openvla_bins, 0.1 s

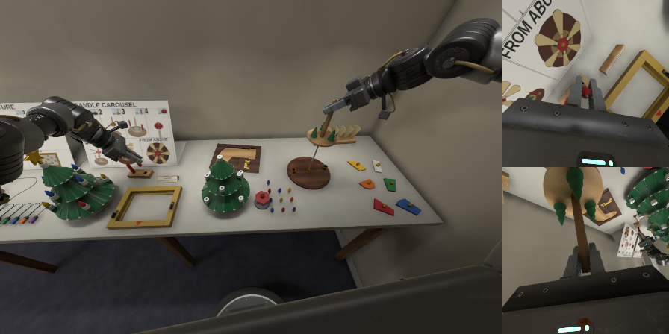R 261 -196 564, -59 19 78, -56 61 -57, 15. L -480 -33 714, 38 47 80, 46 65 -60, 13. Base. Camera 608, 0 -68 -74

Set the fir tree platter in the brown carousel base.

128 130 130 128 128 128 1 128 128 128 128 128 128 0 128 128 128
